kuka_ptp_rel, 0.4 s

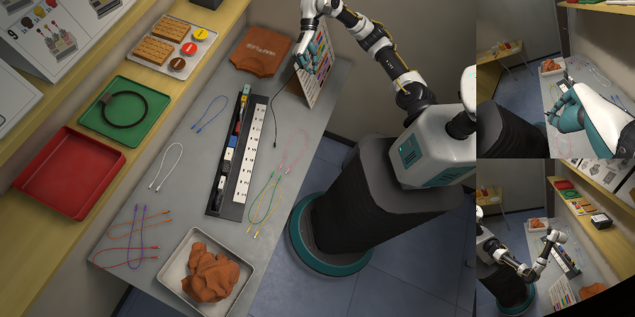R joints 36 82 101 133 -98 20, 339 -356 496, -45 56 -70, 86 49 -16, 0, tips 16 38 124, 16 55 125, 7 44 66, -10 42 59, -22 41 54. Torso joints 441. Base. Camera 694 425 1352, -5 -45 -89, -100 8 2

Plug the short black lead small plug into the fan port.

PTP_REL {A1 -4.56, A2 2.56, A3 -11.37, A4 1.35, A5 -6.03, A6 -12.74}
SET_thumb({thumb_x 0.8, thumb_y 3.9, thumb_z -1.5})
SET_index({index_x 1.2, index_y -3.3, index_z -0.9})
SET_middle({middle_x 0.0, middle_y 0.0, middle_z -2.6})
SET_ring({ring_x 0.1, ring_y 0.9, ring_z -1.7})
SET_little({little_x -0.1, little_y 1.1, little_z -2.5})
